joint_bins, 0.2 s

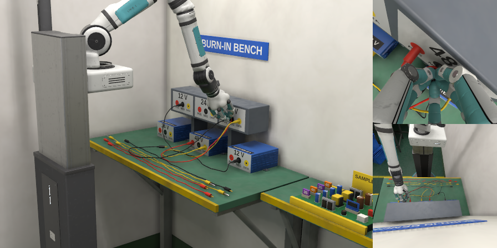R joints 25 45 117 -47 -25 128, 613 -168 218, 62 5 -78, -16 -97 -19, 8, tips 0 -11 146, 9 -3 146, 4 9 145, -9 12 147, -13 -5 147. Torso joints 902. Base. Camera -894 -1759 752, 60 76 -25, 78 -62 1

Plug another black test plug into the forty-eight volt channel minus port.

128 129 125 123 128 132 0 128 128 128 128 128 128 128 128 128 128 128 128 128 128 128 128 128 128 128
